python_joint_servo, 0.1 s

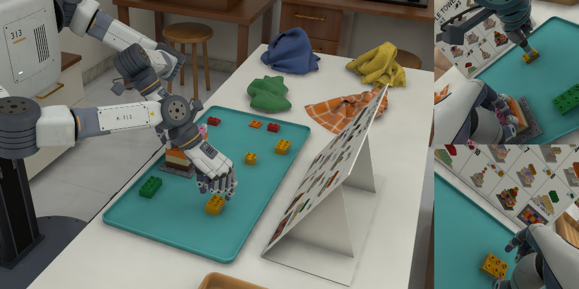R joints 84 25 -93 77 53 -63 62, 699 -99 53, 0 0 -100, 100 -1 0, 30, tips 15 16 124, 15 78 125, 6 43 74, -10 40 66, -21 39 59. L joints 59 18 -63 111 28 -104 69, 524 9 89, 0 0 -100, -100 -1 0, 4, tips 16 -32 124, 16 -58 126, 7 -45 62, -10 -43 56, -22 -42 51. Torso joints 599. Camera 1073 -1005 800, -32 78 -53, 92 39 2
right.servo_j([1.466, 0.438, -1.624, 1.344, 0.931, -1.101, 1.090])
right.gripper.move(0.030)
right.move_thumb(0.015, 0.016, 0.124)
right.move_index(0.015, 0.078, 0.125)
right.move_middle(0.006, 0.043, 0.074)
right.move_ring(-0.010, 0.040, 0.066)
right.move_little(-0.021, 0.039, 0.059)
left.servo_j([1.030, 0.311, -1.096, 1.945, 0.494, -1.821, 1.202])
left.gripper.move(0.004)
left.move_thumb(0.016, -0.032, 0.124)
left.move_index(0.016, -0.058, 0.126)
left.move_middle(0.007, -0.045, 0.062)
left.move_ring(-0.010, -0.043, 0.056)
left.move_little(-0.022, -0.042, 0.051)
torso.move(0.599)

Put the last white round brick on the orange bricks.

right.servo_j([1.434, 0.429, -1.630, 1.323, 0.904, -1.074, 1.099])
right.gripper.move(0.023)
right.move_thumb(0.015, 0.021, 0.124)
right.move_index(0.015, 0.073, 0.125)
right.move_middle(0.006, 0.044, 0.074)
right.move_little(-0.022, 0.039, 0.059)
left.servo_j([1.034, 0.309, -1.093, 1.940, 0.500, -1.825, 1.197])
left.gripper.move(0.000)
left.move_thumb(0.016, -0.033, 0.124)
